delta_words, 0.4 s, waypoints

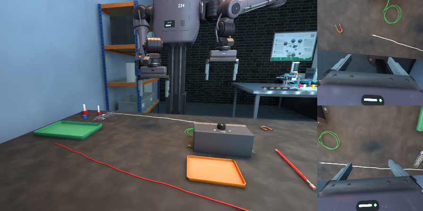R -23 112 706, 0 100 0, -98 0 18, 110. L 291 42 745, 0 100 0, -98 0 18, 110. Base. Camera 259, 0 23 97, 100 0 0

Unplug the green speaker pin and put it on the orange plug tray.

R right 0 tipaway 0 L right 0 tipaway 0 B586484494
